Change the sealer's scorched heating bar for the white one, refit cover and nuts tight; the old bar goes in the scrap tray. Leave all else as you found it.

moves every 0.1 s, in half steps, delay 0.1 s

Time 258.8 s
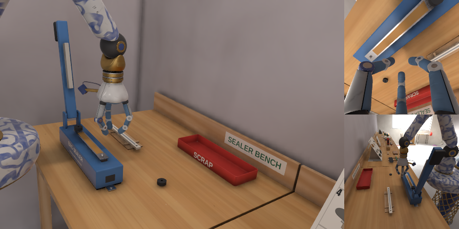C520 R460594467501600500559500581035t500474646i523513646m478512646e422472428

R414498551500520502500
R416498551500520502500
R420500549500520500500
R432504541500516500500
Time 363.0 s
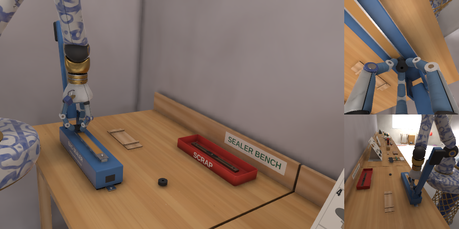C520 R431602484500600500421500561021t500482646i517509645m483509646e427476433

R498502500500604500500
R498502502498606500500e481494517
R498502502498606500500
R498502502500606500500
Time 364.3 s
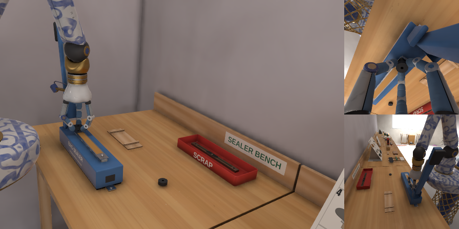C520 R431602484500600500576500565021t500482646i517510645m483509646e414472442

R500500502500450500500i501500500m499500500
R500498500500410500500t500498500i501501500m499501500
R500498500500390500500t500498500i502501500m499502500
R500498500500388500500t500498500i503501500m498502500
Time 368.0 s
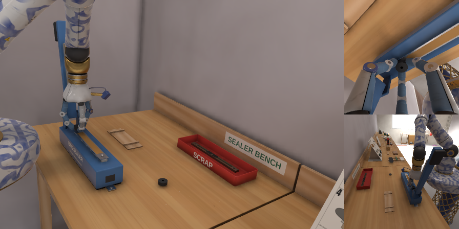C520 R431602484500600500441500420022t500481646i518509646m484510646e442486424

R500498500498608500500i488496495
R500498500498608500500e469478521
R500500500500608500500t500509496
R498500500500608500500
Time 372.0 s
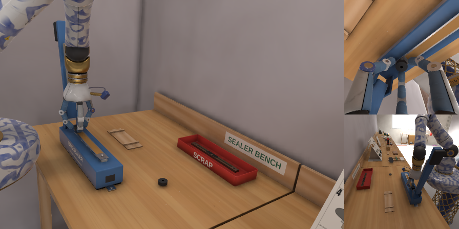C520 R431602484500600500441500419034t500475647i522512646m478513647e443487423

R500502500500398500500
R500502500500436500500
hold
hold
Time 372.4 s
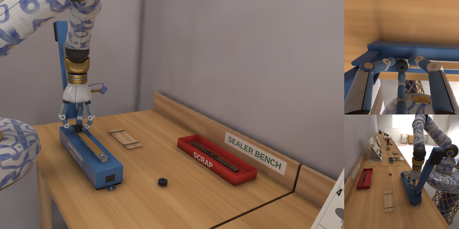C520 R431602484500600500513500401034t500475647i522512646m478513647e449493420

hold
R502500498500502502500t500505500i496498500m505497500
R502500498500504502500
R500498498500506500500t500505500i496498500m505497500
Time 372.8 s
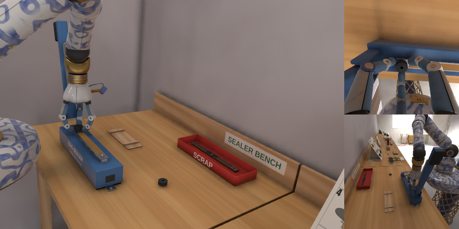C520 R431602484500600500516500401030t500478647i520512646m480512647e449493420

Rt500501500i496498500m505497500
R500500500500506500500i496498500m505497499
R500500500500516500500t500500499i498499500m501499499
R500500500500552500500t500505498i497498498m505497497
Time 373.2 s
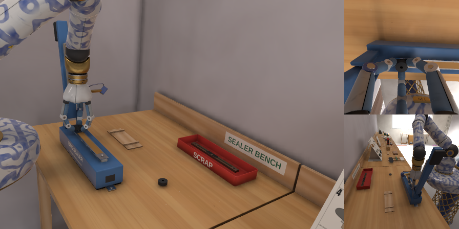C520 R431602484500600500511500401024t500479647i517510647m483510648e449493420

R500500500500588500500t500509497i493496496m509494495e478476513
R500500500500604500500t500510496i490496495m511493494
R500500500500608500500t500510496i489496495m511492494
R500498500500608500500m511491494
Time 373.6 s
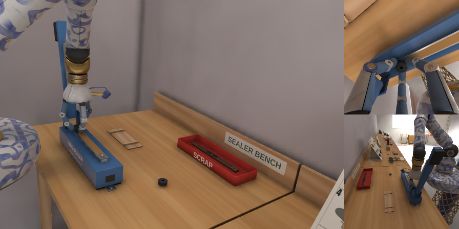C520 R431602484500600500449500414022t500480646i517508646m484510646e444488422

R500498500498608500500
R500498500498608500500
R500498500500610498500
R500500500500608498500
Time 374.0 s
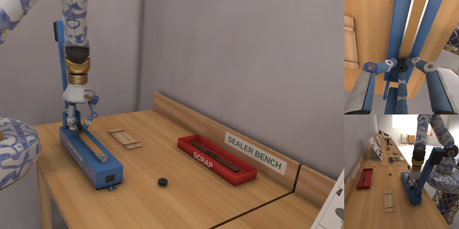C520 R431602484500600500402500479021t500481646i517509646m484510646e436481428

R500498500500608500500e471484519
R500498500500608500500
R500500498498608500500i489497495m510490494
R500498500498608500500
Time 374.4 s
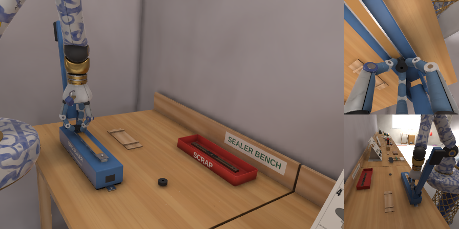C520 R431602484500600500418500557021t500481646i517509646m484510647e429477432

R500498500500610500500
R500498498500608500500
R500498498500608500500
R500498500498608500500
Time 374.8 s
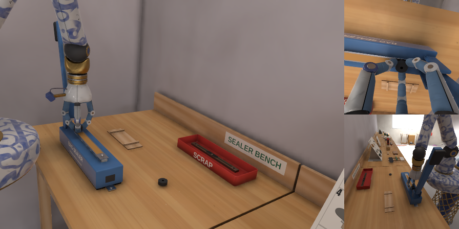C520 R431602484500600500476500597021t500481646i516509646m484510647e422474437

R500498500498608500500
R500498498500608498500
R500498498500600498500
R500498498500562500500
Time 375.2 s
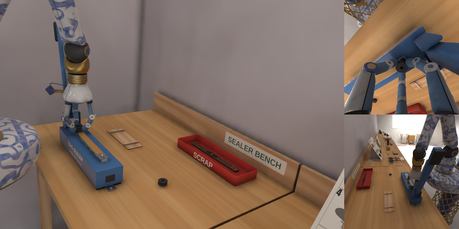C520 R431602484500600500555500584021t500481646i516509646m484510647e416472441

R500498498500522500500
Rt500507497i490498496m509490495
Rt500508497i489497495
Rt500506498i491497497m508492496
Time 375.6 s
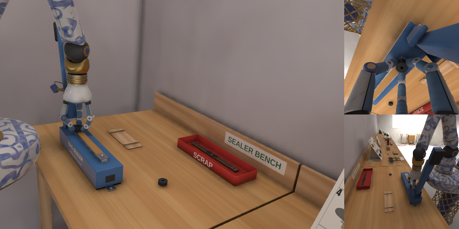C520 R431602484500600500576500565022t500481646i516510646m484510647e414472442

R500498498500496500500t500502499i497499499m503497499
R500498498500486500500t500499500i501500500m500501500
R500498498500450500500i501500500m499501500
R500498500500412502500t500498499i502500499m499501499e525506481
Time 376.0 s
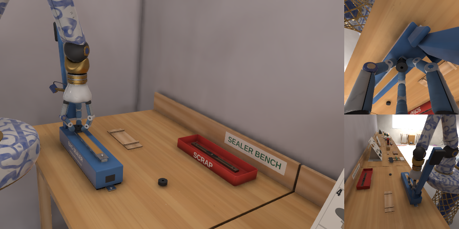C520 R431602484500600500573500568024t500480647i517511647m483510647e414472442

R500496500500392502500t500497499i502500499m498501499
R500496500500390500500t500496500i503501499m498502499
R500498500500390500500i503501500
R500500500500390500500i502501500m498502500
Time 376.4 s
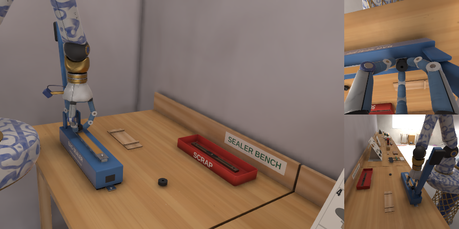C520 R431602484500600500509500600029t500477646i519511646m481511646e419473438

R500500500500390500500m498501500
R500500500500390502500m499500500
R500500500500390502500t500499500i500500501e539516474
R500500500502392500500
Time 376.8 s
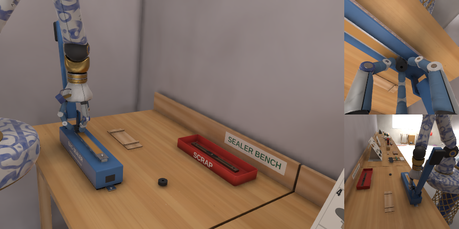C520 R431602484500600500425500566033t500476646i521512646m479513646e425475434

R500500500502392500500
R500500500500390500500
R500500500500390500500
R500500500500390500500
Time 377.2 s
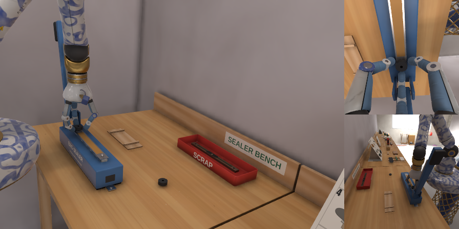C520 R431602484500600500401500489033t500475646i521512647m479513646e433479429

R500498500500390500500
R500498500500390502500e543534474
R500502500500392502500
R500504500502390500500
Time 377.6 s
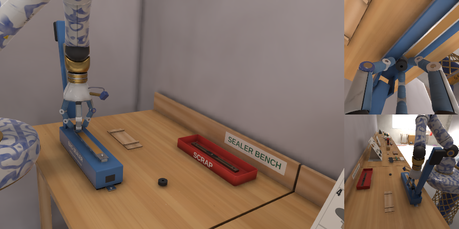C520 R431601484500600500433500426033t500475646i521512647m479513646e441485424

R500502500502390500500
R500502498500398500500
R500502500500436500500
hold
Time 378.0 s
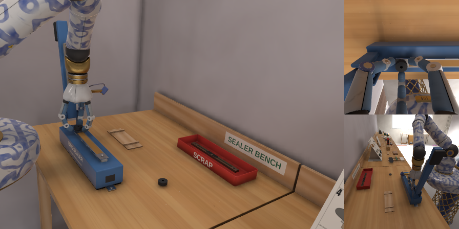C520 R431602484500600500507500400033t500475646i521512647m479513646e448492420

R500500500500498500500
hold
Rt500502500i497498500m502499500
R500500498500502500500t500504500i495497500m504498500
R500500498500504500500t500504500
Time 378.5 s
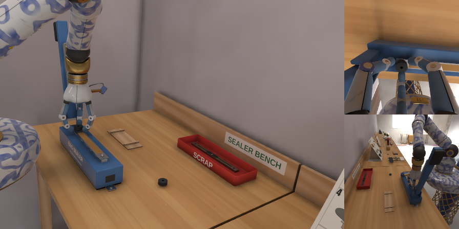C520 R431602484500600500517500401033t500475646i521512647m479512646e449493420

R500498500500504500500t500504500i495497500m504498500
R500498500500506500500t500504500i495497500m504497500
R500500500500508500500t500502500i499500499m500499500
R500500500500516500500t500503499i495497497m504497498
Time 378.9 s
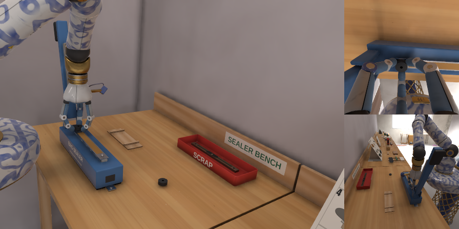C520 R431602484500600500514500401024t500479647i517509648m482511647e449493420

R500500500500550500500t500506497i491495495m508495496e490488506
R500500500500588500500t500508496i487493494m511493494
R500500500500604500500i488494494
R500498500498608500500
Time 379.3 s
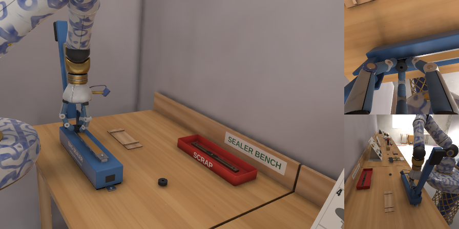C520 R431602484500600500477500403022t500480646i516509647m483510646e446490421

R500498500498610500500
R500498500500608498500m510495495
R500498500500608498500
R500498500500608500500e469480519
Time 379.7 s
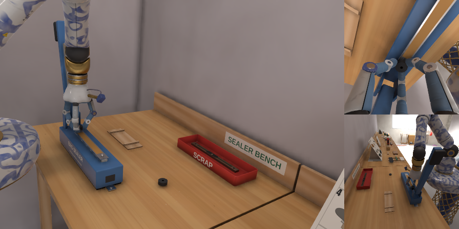C520 R431602484500600500413500450022t500480646i516509646m483510646e438483426

R500498500500608500500
R500498500500608500500
R500498500498608500500
R500498500498608500500
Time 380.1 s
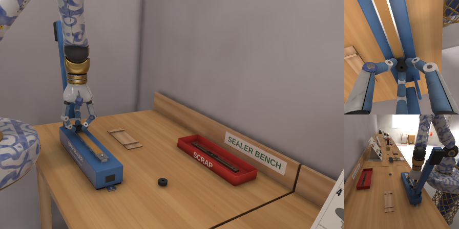C520 R431602484500600501405500530022t500480646i516509646m483510646e431478431

R500498500500608500500
R500498500500608500500
R500498500500608500500
R500498500498608500500
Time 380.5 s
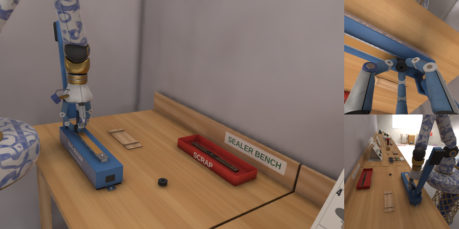C520 R431602484500600500456500590022t500480646i516509647m484510646e424475436

R500498500498608498500
R500498500500610498500
R500498500500610500500
R500498500500600500500
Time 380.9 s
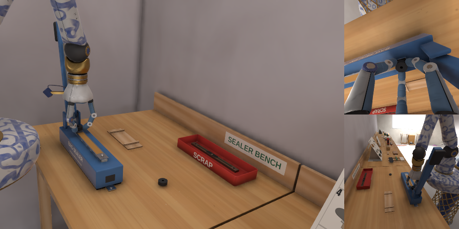C520 R431602484500600500536500593022t500480646i516508646m484510646e417473440

R500498500500562500500
R500498500500522500500
hold
hold
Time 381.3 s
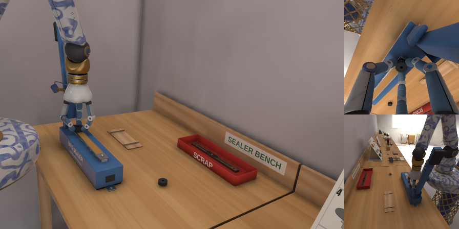C520 R431602484500600500576500565022t500480646i516509646m484510646e414472442

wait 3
R500496500
hold
hold
R500496500500498498500t500506498i491496496m507496497
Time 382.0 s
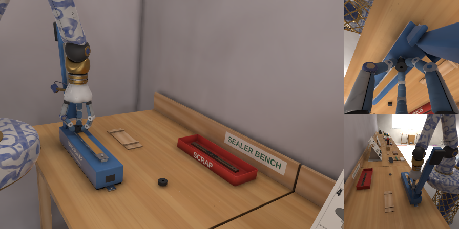C520 R431602484500600500576500566022t500480646i516509646m483510646e414472442

R500496500500490498500t500502499i497499499m502498499
R500496500500452500500t500499500i501500500m499500500e516502487
R500496500500412502500t500499500i501500500m499501500
R500494500500394502500t500498500i502500500m499502500
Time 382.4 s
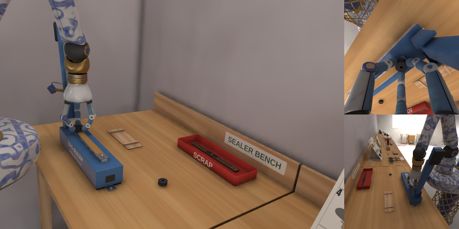C520 R431602485500600500557500582025t500479646i517510647m482509646e415472441

R498496498500390500500t500498500i502500500m498502500
R500498498500390500500t500497499i502500499
R500500500500390502500t500498500i503502500
R500500500500390502500t500499500i503502500m499501500
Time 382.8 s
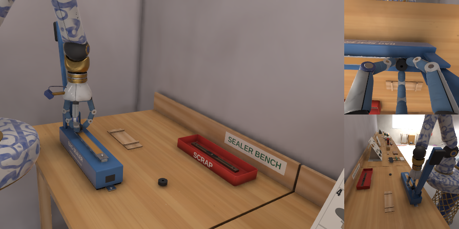C520 R431601484500600500477500597029t500476646i519510647m480511646e420473437

R500500500500390500500m499501500
R500500500502390500500m499501500
R498500500502392502500e537518475
R500500498500392500500m499500500
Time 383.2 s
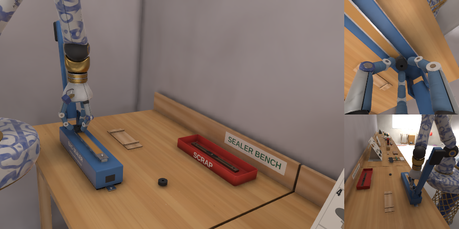C520 R431601484500600500413500549032t500476646i521512647m479512646e427476433

R500500500500390500500
R498500500500390500500
R500500500500390500500t500499500
R500498500500392500500e543532472
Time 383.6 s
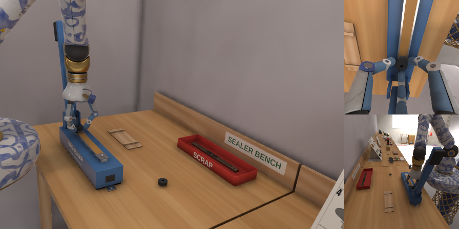C520 R431601484500600500405500469033t500476646i522512647m479512646e435480428

R500500500500392502500
R500502498500390502500
R500502500502390500500
R500502500502390500500
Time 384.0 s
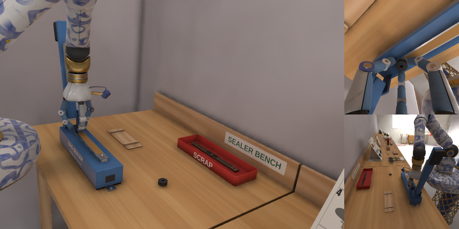C520 R431602484500600500459500409033t500475646i522512647m479512646e444488422

R500502500500398500500
R500502500500436500500
hold
hold
